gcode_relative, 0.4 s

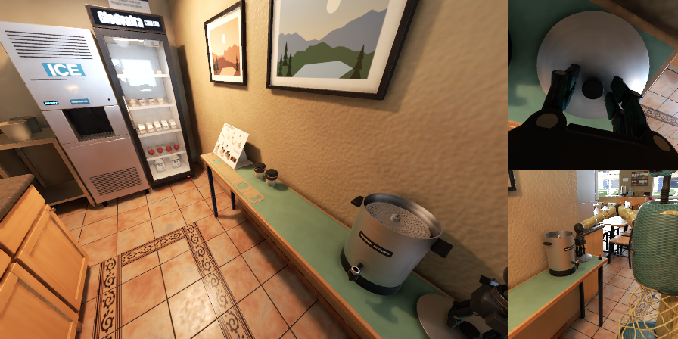R 524 -475 827, 0 0 -100, -49 -87 0, 56. Base. Camera 135 30 1454, 82 30 -50, 34 -94 0

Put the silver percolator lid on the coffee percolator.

G91 G1 X-0.3 Y0.0 Z0.4 A0.0 B0.0 C0.0 S17.4
